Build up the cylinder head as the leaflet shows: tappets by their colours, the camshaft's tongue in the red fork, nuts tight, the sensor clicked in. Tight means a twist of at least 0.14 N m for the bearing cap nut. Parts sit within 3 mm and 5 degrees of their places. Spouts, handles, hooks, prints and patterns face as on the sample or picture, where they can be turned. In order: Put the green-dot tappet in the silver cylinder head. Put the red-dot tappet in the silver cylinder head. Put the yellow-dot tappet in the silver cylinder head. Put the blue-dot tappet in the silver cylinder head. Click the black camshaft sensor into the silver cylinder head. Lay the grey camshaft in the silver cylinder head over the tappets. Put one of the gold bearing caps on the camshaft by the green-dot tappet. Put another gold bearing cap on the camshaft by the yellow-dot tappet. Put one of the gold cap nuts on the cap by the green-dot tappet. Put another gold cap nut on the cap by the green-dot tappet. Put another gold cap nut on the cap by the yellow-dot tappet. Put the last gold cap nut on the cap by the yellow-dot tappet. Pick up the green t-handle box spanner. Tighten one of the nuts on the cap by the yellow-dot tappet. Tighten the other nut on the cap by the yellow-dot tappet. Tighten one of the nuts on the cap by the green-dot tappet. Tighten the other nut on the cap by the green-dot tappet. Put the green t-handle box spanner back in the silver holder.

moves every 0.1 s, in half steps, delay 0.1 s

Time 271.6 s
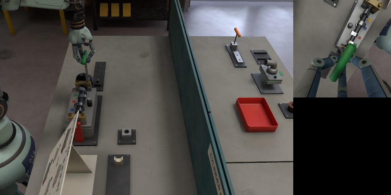C542 R439674503509599489401508491004t500488647i509506647m495504646e382585446

hold
hold
R501506498
R501510498500508500500
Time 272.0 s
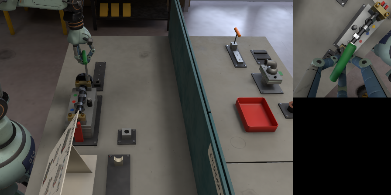C542 R439674503511599490402508480004t500488647i509506647m495504646e382585446

R502510501500550500500
R505506504500594500500
R506506502500614500500
R507504500500616500500
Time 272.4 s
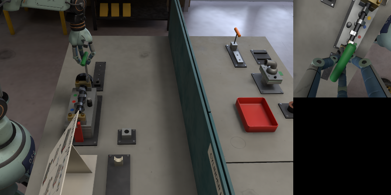C542 R440676503506599487402508517004t500488647i510506647m495504646e384586448

R506502499500616500500
R504502498500616500500
R505502496500618500500
R504500495500616500500
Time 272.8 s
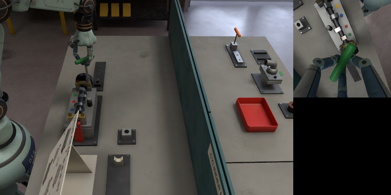C542 R441677503494599487450508586004t500488647i509506647m495504646e389588451

R504500495500614500500
R502500494500618500500
R501498496500618500500
R499500494500616500500
